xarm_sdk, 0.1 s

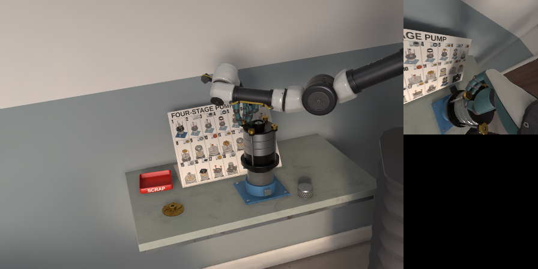R 572 -392 281, 0 0 -100, -39 -92 0, 19, tips 15 29 125, 24 64 126, 6 63 125, -10 40 66, -22 39 59. Base. Camera 259 943 880, 30 -85 -43, -95 -29 -9
arm.set_servo_cartesian([572.2, -392.3, 281.0, -180.0, -0.1, -23.2])
arm.set_gripper_position(168)
arm.move_thumb(14.7, 29.4, 124.7)
arm.move_index(23.9, 63.6, 125.7)
arm.move_middle(5.8, 63.1, 125.5)
arm.move_ring(-9.7, 40.4, 65.6)
arm.move_little(-21.6, 39.2, 59.3)
base.move(0.0, 0.0, 0.0)

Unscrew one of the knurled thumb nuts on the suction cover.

arm.set_servo_cartesian([573.1, -392.5, 281.0, -179.9, 0.0, -19.6])
arm.set_gripper_position(2)
arm.move_thumb(16.1, 42.0, 121.3)
arm.move_index(22.9, 57.0, 123.8)
arm.move_middle(5.8, 58.0, 123.5)
arm.move_ring(-9.7, 40.4, 64.7)
arm.move_little(-20.9, 38.9, 58.5)
